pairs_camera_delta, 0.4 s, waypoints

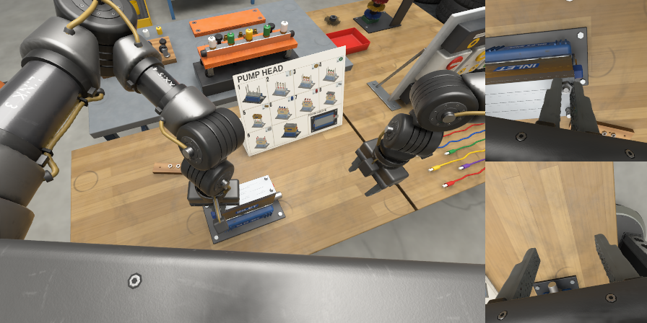R 327 51 623, -1 49 87, 35 82 -46, 68. L -63 118 593, 0 49 87, -100 2 -1, 12. Base. Head 3 60. Camera 750, 0 -50 -87

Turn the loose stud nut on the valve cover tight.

R: position x=+0 y=+0 z=+0 | L: position x=+0 y=+0 z=+0 rotation rx=+0.0 ry=+4.1 rz=+7.2 grip=+15 | base forward=+0 left=+0 turn_left=+0.0
